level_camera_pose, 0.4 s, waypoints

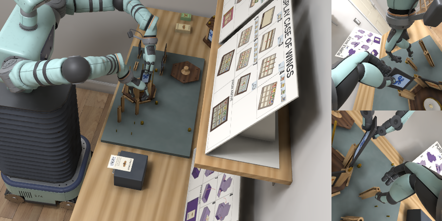R -8 1246 1138, -1 100 1, 99 1 -17, 28, tips 13 19 104, 20 59 105, 5 59 105. L 24 1179 1225, -6 100 -7, -28 5 96, 0, tips 13 -31 105, 20 -44 105, 5 -43 106. Base. Camera 2199, 7 76 65, 100 -9 0
R498811534499600501599501483028t500500500i500500500m500500500 L506795556494600493472505596000t500500500i500500500m500500500 B500500500

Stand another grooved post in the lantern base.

R498813534499600501599501483020t500505500i500495500m500495500 L505796556498600495472504596000t501496499i500502499m500502499
